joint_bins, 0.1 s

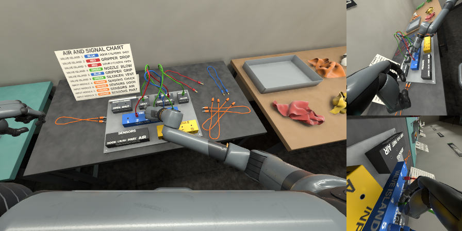R joints 25 19 -64 89 -1 -32 -16, 541 104 85, 69 0 -73, 6 100 5, 5, tips 14 35 124, 24 54 123, 6 59 125, -15 74 121. L joints 96 145 -109 128 124 -55 -53, 334 471 308, 0 1 -100, -76 65 1, 10, tips 18 -28 108, 26 -65 109, 6 -44 75, -13 -40 67. Torso joints 774. Base. Head 0 57. Camera 117 0 715, 54 0 -84, 0 -100 0

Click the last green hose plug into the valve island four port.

123 124 131 125 117 129 128 0 128 128 128 128 128 128 128 128 128 128 128 128 128 128 128 128 128 128 128 27 128 128 128 128 128 128 128 128 128 128 128 128 128 128 128 128 128 128
